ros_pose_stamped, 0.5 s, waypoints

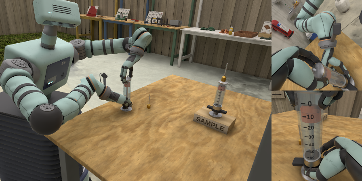R 510 -1 30, 18 67 -72, 97 -26 0, 19, tips 15 18 104, 14 61 105, 5 38 52. L 510 3 151, 1 1 -100, 24 97 1, 29, tips 13 -19 104, 20 -60 105, 5 -60 105. Base. Camera 769 -837 480, -23 89 -39, 96 27 5
right_pose: {position: {x: 0.5101, y: -0.0010, z: 0.0299}, orientation: {x: -0.735, y: -0.565, z: -0.297, w: 0.228}}
right_gripper: {position: 0.0188}
right_thumb: {thumb_x: 0.0145, thumb_y: 0.0178, thumb_z: 0.1042}
right_index: {index_x: 0.0142, index_y: 0.0607, index_z: 0.1052}
right_middle: {middle_x: 0.0054, middle_y: 0.0377, middle_z: 0.0522}
left_pose: {position: {x: 0.5103, y: 0.0032, z: 0.1513}, orientation: {x: 0.120, y: 0.993, z: 0.004, w: 0.003}}
left_gripper: {position: 0.0287}
left_thumb: {thumb_x: 0.0134, thumb_y: -0.0186, thumb_z: 0.1042}
left_index: {index_x: 0.0204, index_y: -0.0596, index_z: 0.1054}
left_middle: {middle_x: 0.0049, middle_y: -0.0603, middle_z: 0.1052}
base: {forward: 0.0000, left: 0.0000, turn_left: 0.000}

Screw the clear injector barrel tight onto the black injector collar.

right_pose: {position: {x: 0.5102, y: -0.0012, z: 0.0284}, orientation: {x: -0.735, y: -0.565, z: -0.297, w: 0.230}}
right_gripper: {position: 0.0034}
right_thumb: {thumb_x: 0.0165, thumb_y: 0.0500, thumb_z: 0.0921}
right_index: {index_x: 0.0178, index_y: 0.0281, index_z: 0.0918}
right_middle: {middle_x: 0.0055, middle_y: 0.0378, middle_z: 0.0523}
left_pose: {position: {x: 0.5108, y: 0.0010, z: 0.1515}, orientation: {x: 0.291, y: 0.957, z: -0.001, w: -0.001}}
left_gripper: {position: 0.0330}
left_thumb: {thumb_x: 0.0133, thumb_y: -0.0170, thumb_z: 0.1045}
left_index: {index_x: 0.0204, index_y: -0.0612, index_z: 0.1054}
left_middle: {middle_x: 0.0048, middle_y: -0.0619, middle_z: 0.1053}
